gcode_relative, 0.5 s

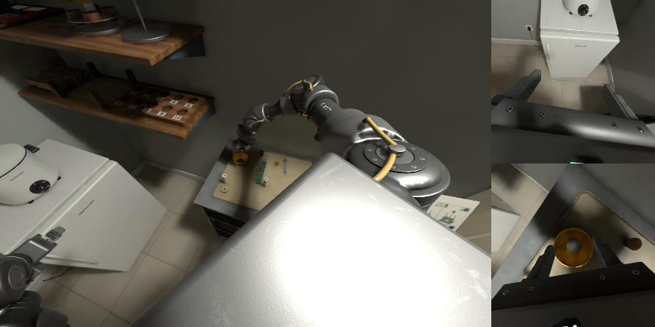R 591 -423 107, 36 -6 -93, -16 -99 0, 68. L 512 324 337, 69 21 -69, 29 -96 0, 110. Base. Head -41 54. Camera 106 -47 811, 45 -38 -81, -65 -76 0

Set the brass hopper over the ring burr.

T1 G91 G1 X-3.5 Y3.5 Z-18.2 A2.8 B15.6 C0.4 S109.5
